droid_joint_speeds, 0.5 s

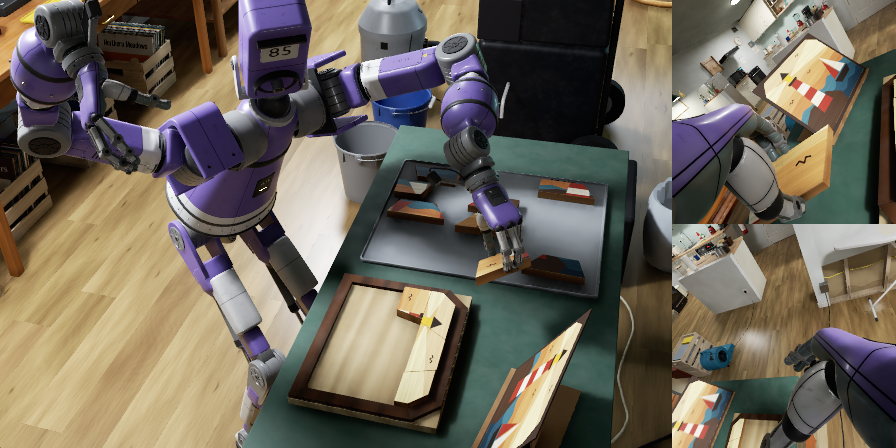R joints 70 123 17 88 117 -96 96, 326 -422 503, 62 53 -57, 40 -85 -35, 96, tips 15 -12 123, 21 106 124, 4 106 125, -13 107 122. L joints 147 35 -115 95 64 -41 56, 663 76 140, 28 -5 -96, -89 36 -28, 49, tips 15 -14 124, 24 -78 125, 6 -78 125, -10 -42 56. Torso joints 351. Base. Camera 1373 -984 1151, -60 54 -59, 69 72 -4

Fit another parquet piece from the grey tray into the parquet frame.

[0.00, 0.00, 0.00, 0.00, 0.00, 0.00, 0.00, 0.00, 0.000, 0.000, 0.000, 0.000, 0.000, 0.000, 0.000, 0.000, 0.000, 0.000, 0.000, 0.000, -0.02, -0.60, 0.13, 0.01, 0.02, -0.74, 1.04, 0.64, 0.000, 0.000, 0.000, 0.000, 0.000, 0.000, 0.000, 0.000, 0.000, 0.000, 0.000, 0.000, 0.001, 0.000, 0.000, 0.000]
